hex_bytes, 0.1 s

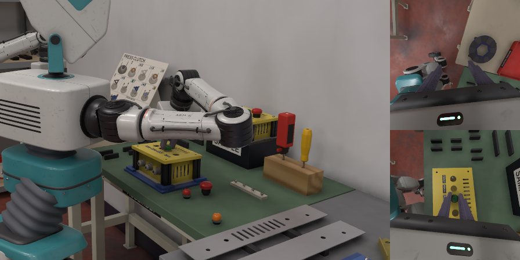R -71 485 1526, -22 89 40, 90 4 43, 21. L -509 430 1756, 0 100 0, 50 0 87, 84. Base. Camera 598, 1 27 96, 100 -3 0

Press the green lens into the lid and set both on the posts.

7EF7FA8097F680E7FBFF880080080080080080058B800800800
